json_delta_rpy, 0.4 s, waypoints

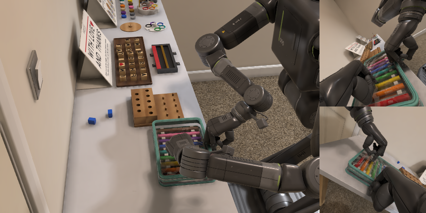R 335 189 27, 14 10 -99, 99 3 14, 0, tips 21 44 80, 18 47 124, 6 44 75, -10 40 67, -22 39 60. L 442 233 55, -3 -35 -94, -18 92 -34, 0, tips 21 -44 80, 17 -47 124, 6 -44 74, -10 -40 66, -22 -39 60. Base. Camera 574 1014 851, -6 -79 -61, -100 8 -1

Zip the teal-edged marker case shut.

{"right": {"position": {"x": 2.8, "y": -35.6, "z": -1.3}, "rotation": {"roll": 0.0, "pitch": -0.1, "yaw": -0.1}, "thumb": {"thumb_x": 0.2, "thumb_y": 0.7, "thumb_z": 0.1}, "index": {"index_x": -0.3, "index_y": 0.7, "index_z": 0.3}, "middle": {"middle_x": 0.0, "middle_y": 0.0, "middle_z": -0.1}, "ring": {"ring_x": -0.2, "ring_y": -0.3, "ring_z": 0.5}, "little": {"little_x": 0.5, "little_y": -0.1, "little_z": 0.7}}, "left": {"position": {"x": -1.6, "y": -0.7, "z": -10.8}, "rotation": {"roll": 0.7, "pitch": 0.4, "yaw": 0.0}, "thumb": {"thumb_x": 0.0, "thumb_y": -0.1, "thumb_z": 0.0}, "index": {"index_x": -1.0, "index_y": -5.0, "index_z": 1.9}, "middle": {"middle_x": -0.1, "middle_y": 0.1, "middle_z": 0.3}, "ring": {"ring_x": 0.0, "ring_y": 0.0, "ring_z": -0.1}, "little": {"little_x": 0.3, "little_y": 0.7, "little_z": 0.6}}, "base": {"forward": 0.2, "left": -0.1, "turn_left": 0.0}}
